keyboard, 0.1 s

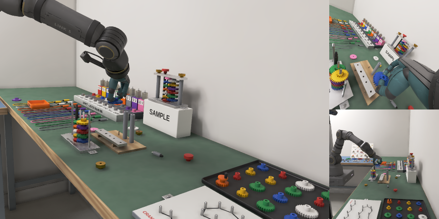R -138 171 842, -22 96 16, 43 -5 90, 6, tips 15 26 90, 15 51 92, 5 37 56. Base. Camera 333, 1 22 98, 100 -7 0

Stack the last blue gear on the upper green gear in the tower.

> x4 B -5 24 0.0
